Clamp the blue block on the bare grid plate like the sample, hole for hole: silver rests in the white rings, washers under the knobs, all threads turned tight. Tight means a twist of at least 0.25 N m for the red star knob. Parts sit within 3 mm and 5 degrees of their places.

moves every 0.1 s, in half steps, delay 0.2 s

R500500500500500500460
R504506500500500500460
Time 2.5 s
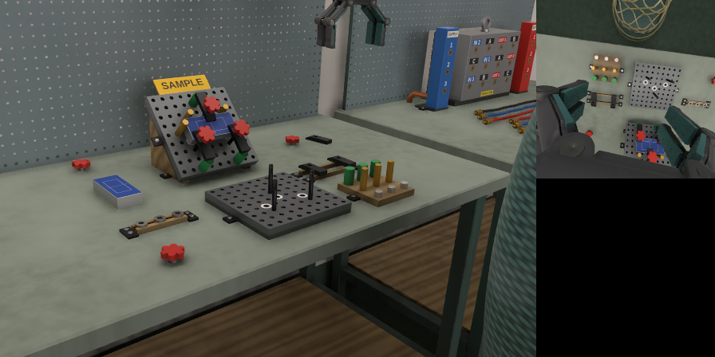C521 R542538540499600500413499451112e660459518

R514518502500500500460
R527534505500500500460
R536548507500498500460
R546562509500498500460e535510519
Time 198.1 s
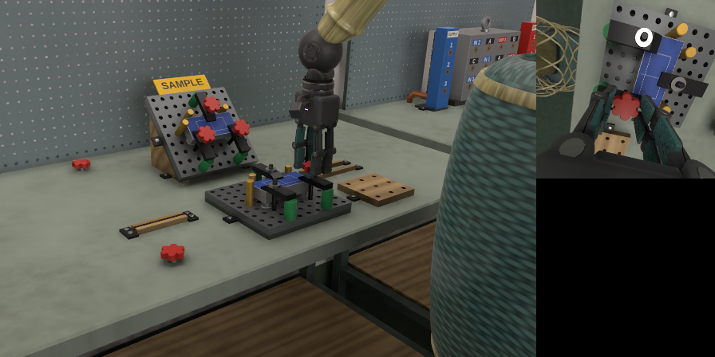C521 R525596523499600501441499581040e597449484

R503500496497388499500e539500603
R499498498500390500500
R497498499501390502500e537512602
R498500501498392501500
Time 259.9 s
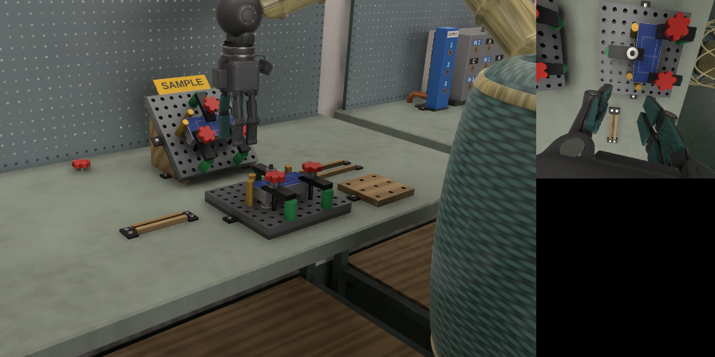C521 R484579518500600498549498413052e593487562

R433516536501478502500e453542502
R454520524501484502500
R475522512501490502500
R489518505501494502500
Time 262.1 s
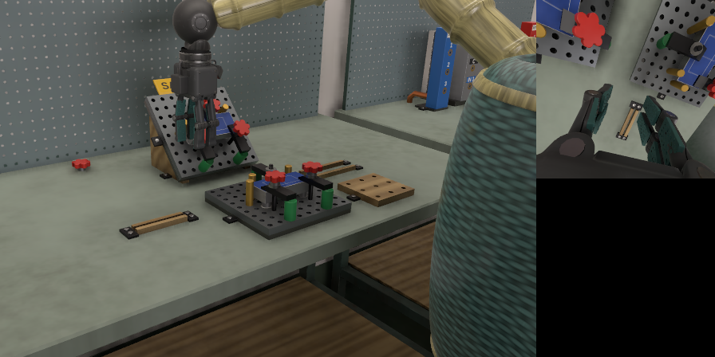C521 R464584525498600498569500427052e577499564

R515500524500504500500 B500500515
R517500527500506500500 B500500515
R521500530500506500500 B500500516
R522500532500506500500 B500500518
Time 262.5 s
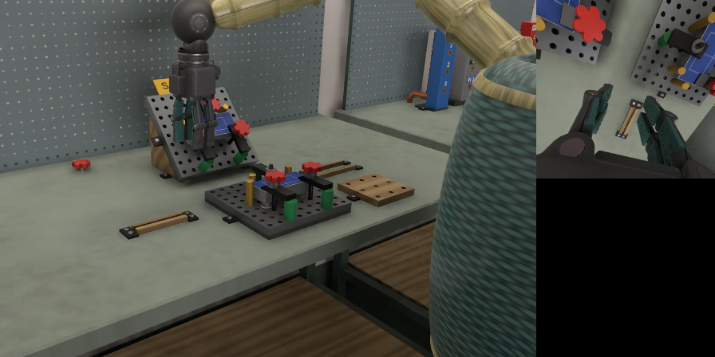C521 R463585524498600498569500428052e575500565

R522500534500506500500 B500500519
R523500536502506499500e527500520 B500500519
R527498538502508499500 B500500519
R526498541499508498500 B500500520
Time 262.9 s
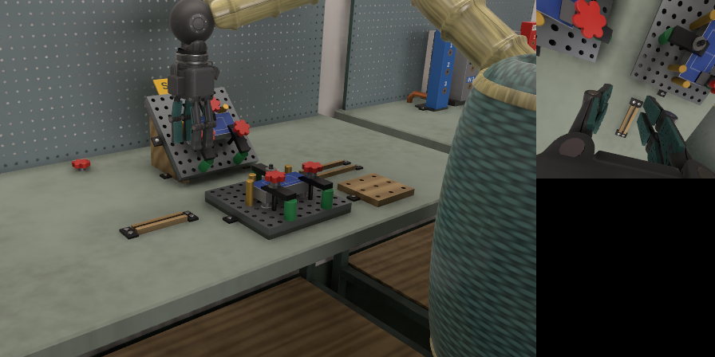C521 R462585523498600498570500428052e573498566

R526498541499508498500 B500500521
R528500540500508500500 B500500523
R528500542500508500500e537502527 B500500523
R529500544500508500500e537502527 B500500523
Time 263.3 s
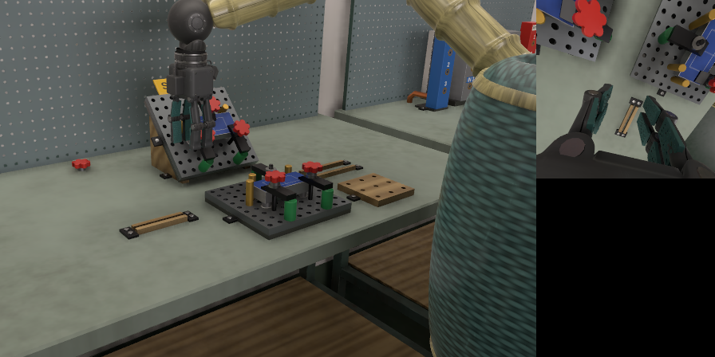C521 R462584523499600498570499428052e571498569

R531502547500508500500e539500526 B500500524
R531500547500510500500e539498526 B500500524
R532498549502510499500e540500528 B500500524
R533498551502510499500 B500500524
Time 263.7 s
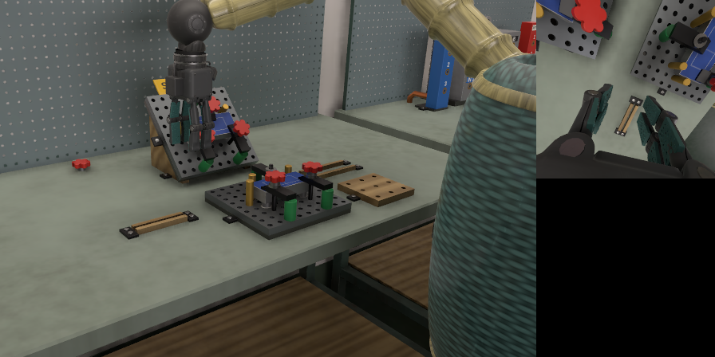C521 R462585522498600498571499429052e569498571

R533500551500510500500 B500500525
R533500551500510500500 B500500525
R534500548500510500500e542502529 B500500525
R533498551500510500500e543504531 B500500525
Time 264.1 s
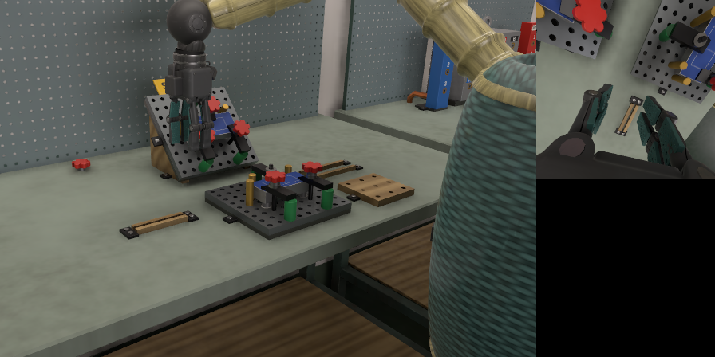C521 R461584522498600498570500429052e568498574

R534500553499510498500e544504528 B500500525
R533500551499510498500e544504528 B500500524
R534500550502508499500e544504528 B500500524
R534500550502508499500e544502528 B500500524
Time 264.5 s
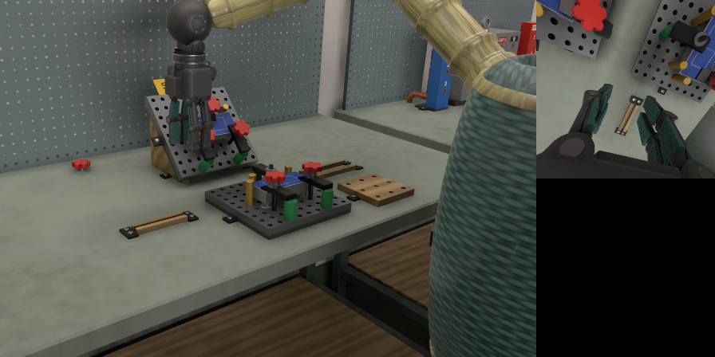C521 R461584521498600498570499429052e566498577

R533500551500510500500e544502528 B500500524
R532498549500510500500e544504528 B500500523
R532500549502510499500e543506526 B500500522
R532500549502510499500 B500500522
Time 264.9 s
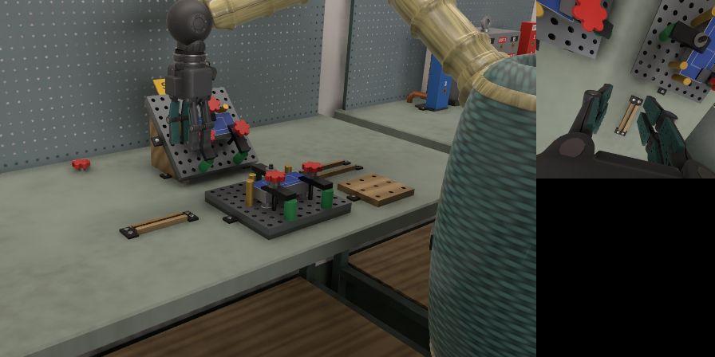C521 R461584522498600498570499429052e565499580

R530498546500508500500 B500500522
R529500544500508500500 B500500521
R529500544500508500500 B500500520
R528498542500508500500e540510528 B500500520
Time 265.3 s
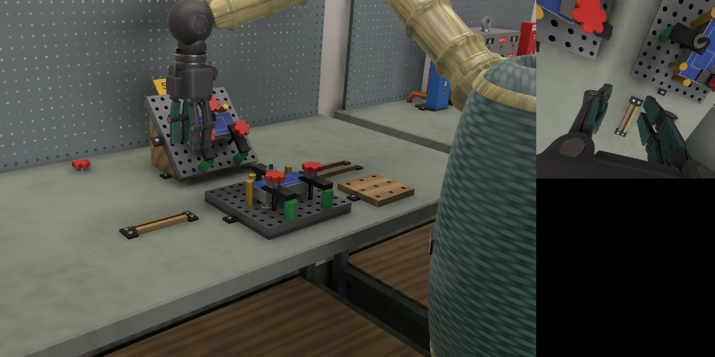C521 R462584522498600498570500429052e565500583

R528500542501508497500e535514528 B500500519
R526500541501508497500 B500500518
R525500539500508500500 B500500516
R526498536500508500500 B500500516
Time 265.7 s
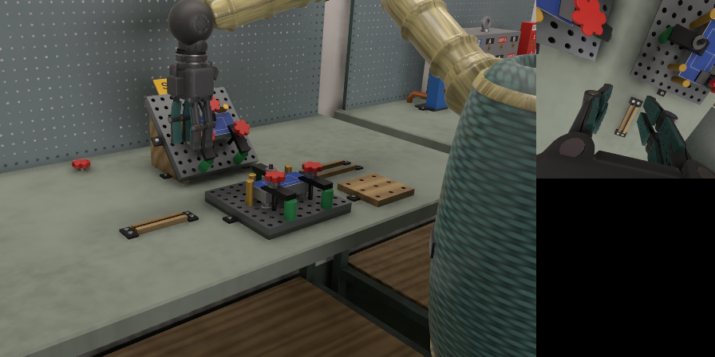C521 R462584523499600498570499429052e564502586

R525500535500506500500 B501500515
R519500531500506500500 B501500514
R518500529502506499500e526512519 B500500512
R520498528502506499500 B499500511
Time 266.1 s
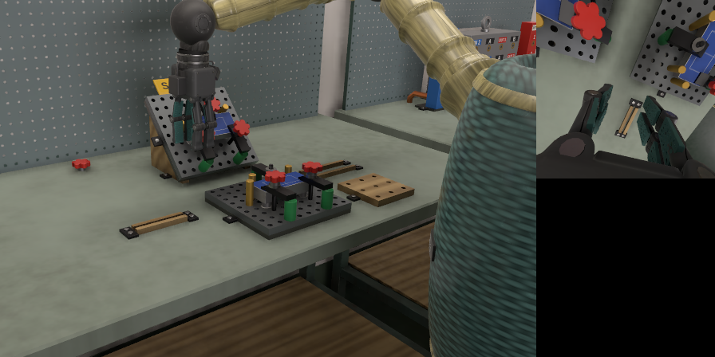C521 R463584524499600498570499428052e564504588

R519498526500506500500 B500500510
R517500523500504500500 B500500509
R513500518500504500500 B500500508
R512498516500504500500 B500500507
